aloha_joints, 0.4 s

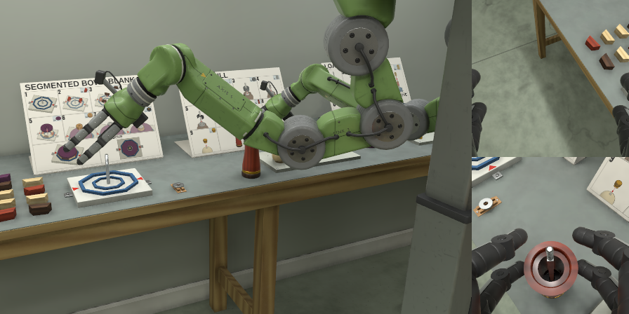R joints -20 -15 70 55 40 -76 88, 607 69 142, 55 50 -67, 67 -74 0, 41, tips 18 -29 146, 18 29 146, -18 33 147, -18 -32 147. L joints 53 -25 85 67 26 -94 120, 406 636 255, 43 61 -67, 82 -58 0, 126, tips 18 74 147, 18 -74 147, -18 -74 147, -18 74 147. Torso joints 701. Base. Camera -634 949 603, 78 -52 -34, -55 -83 2
[0.918, -0.437, 1.480, 1.172, 0.462, -1.645, 2.096, 1.00, 0.018, 0.074, 0.147, 0.018, -0.074, 0.147, -0.018, -0.074, 0.147, -0.018, 0.074, 0.147, -0.345, -0.270, 1.216, 0.963, 0.697, -1.334, 1.534, 0.33, 0.018, -0.029, 0.146, 0.018, 0.029, 0.146, -0.018, 0.033, 0.147, -0.018, -0.032, 0.147, 0.701, 0.000, 0.000, 0.000]

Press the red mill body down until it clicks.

[0.919, -0.439, 1.481, 1.174, 0.463, -1.645, 2.096, 1.00, 0.018, 0.074, 0.147, 0.018, -0.074, 0.147, -0.018, -0.074, 0.147, -0.018, 0.074, 0.147, -0.347, -0.269, 1.228, 0.963, 0.700, -1.348, 1.545, 0.33, 0.018, -0.029, 0.146, 0.018, 0.029, 0.146, -0.018, 0.019, 0.144, -0.018, -0.020, 0.145, 0.701, 0.000, 0.000, 0.000]
